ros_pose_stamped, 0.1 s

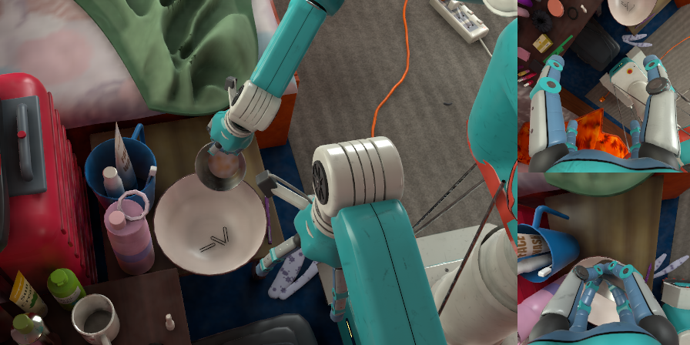R 459 -403 435, 23 -25 -94, -61 71 -34, 0, tips 0 -5 123, 7 0 123, 0 8 123, -8 0 123. L 419 -12 790, 0 0 -100, 0 -100 0, 126, tips 0 73 123, 73 0 123, 0 -73 123, -73 0 123. Camera 604 212 1489, -17 -45 -88, -97 23 7
right_pose: {position: {x: 0.4595, y: -0.4026, z: 0.4346}, orientation: {x: -0.343, y: 0.923, z: -0.162, w: 0.066}}
right_gripper: {position: 0.0000}
right_thumb: {thumb_x: 0.0000, thumb_y: -0.0052, thumb_z: 0.1232}
right_index: {index_x: 0.0067, index_y: 0.0000, index_z: 0.1227}
right_middle: {middle_x: 0.0000, middle_y: 0.0076, middle_z: 0.1227}
right_ring: {ring_x: -0.0081, ring_y: 0.0000, ring_z: 0.1229}
left_pose: {position: {x: 0.4190, y: -0.0123, z: 0.7896}, orientation: {x: 1.000, y: 0.000, z: -0.001, w: 0.000}}
left_gripper: {position: 0.1261}
left_thumb: {thumb_x: 0.0000, thumb_y: 0.0727, thumb_z: 0.1231}
left_index: {index_x: 0.0728, index_y: 0.0000, index_z: 0.1231}
left_middle: {middle_x: 0.0000, middle_y: -0.0728, middle_z: 0.1231}
left_ring: {ring_x: -0.0728, ring_y: 0.0000, ring_z: 0.1231}

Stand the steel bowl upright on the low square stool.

right_pose: {position: {x: 0.4443, y: -0.4203, z: 0.4311}, orientation: {x: -0.275, y: 0.948, z: -0.130, w: 0.092}}
right_thumb: {thumb_x: 0.0000, thumb_y: 0.0259, thumb_z: 0.0956}
right_index: {index_x: -0.0323, index_y: -0.0020, index_z: 0.0786}
right_middle: {middle_x: 0.0010, middle_y: -0.0294, middle_z: 0.0867}
right_ring: {ring_x: 0.0289, ring_y: -0.0030, ring_z: 0.0869}
left_pose: {position: {x: 0.4189, y: -0.0123, z: 0.7897}, orientation: {x: 1.000, y: 0.000, z: -0.001, w: 0.000}}
